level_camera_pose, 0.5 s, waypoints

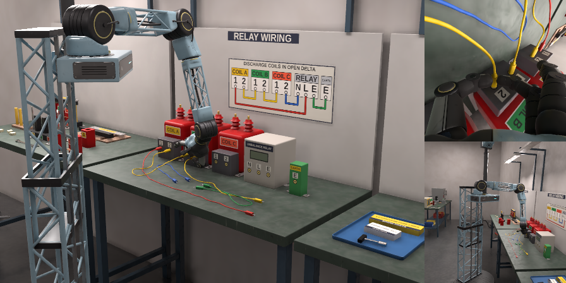R -98 702 2469, -25 67 70, -54 -69 47, 6, tips 0 -17 157, 30 95 176, 0 12 160, -30 95 176. Base. Camera 763, 0 24 97, 100 0 0
R475676867475567570446431547006t500500500i500500500m500500500r500500500 B500500500

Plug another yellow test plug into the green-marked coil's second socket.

R475675867475567570446430547009t500498500i500499500m500501500
